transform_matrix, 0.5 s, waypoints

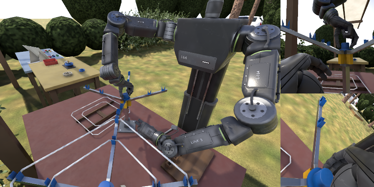R 401 -235 250, 0 1 -100, -99 -12 0, 36, tips 12 15 104, 20 64 105, 6 64 105, -9 34 55, -18 33 50. L 423 -66 160, -41 -74 -53, -52 67 -53, 40, tips 12 -13 105, 20 -66 105, 5 -65 105, -9 -34 55, -18 -33 50. Base. Camera 774 274 641, -59 -62 -52, -72 69 1
right matrix: 0.121 -0.993 -0.005 0.401 -0.993 -0.121 0.013 -0.235 -0.014 0.003 -1.000 0.250; gripper: 0.036; thumb: 0.012 0.015 0.104; index: 0.020 0.064 0.105; middle: 0.006 0.064 0.105; ring: -0.009 0.034 0.055; little: -0.018 0.033 0.050
left matrix: -0.745 -0.524 -0.413 0.423 -0.058 0.667 -0.743 -0.066 0.665 -0.529 -0.527 0.160; gripper: 0.040; thumb: 0.012 -0.013 0.105; index: 0.020 -0.066 0.105; middle: 0.005 -0.065 0.105; ring: -0.009 -0.034 0.055; little: -0.018 -0.033 0.050
base: 0.000 0.000 0.000

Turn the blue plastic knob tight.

right matrix: 0.570 -0.822 -0.003 0.400 -0.822 -0.570 -0.002 -0.236 0.000 0.003 -1.000 0.251; thumb: 0.013 0.016 0.104; middle: 0.006 0.063 0.105
left matrix: -0.745 -0.524 -0.412 0.423 -0.059 0.667 -0.742 -0.066 0.664 -0.529 -0.528 0.160; thumb: 0.013 -0.012 0.105; index: 0.019 -0.066 0.105; little: -0.018 -0.033 0.049
